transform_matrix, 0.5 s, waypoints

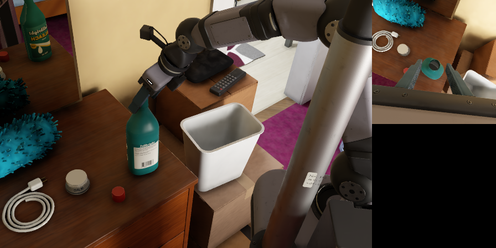R 318 459 256, 24 42 -87, 87 -49 0, 65. Camera -471 312 920, 73 3 -68, 10 -99 6
matrix: 0.429 0.871 0.242 0.318 0.763 -0.492 0.420 0.459 0.484 0.004 -0.875 0.256; gripper: 0.065

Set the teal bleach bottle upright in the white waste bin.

matrix: 0.272 0.954 0.124 0.252 0.878 -0.299 0.374 0.460 0.394 0.007 -0.919 0.301
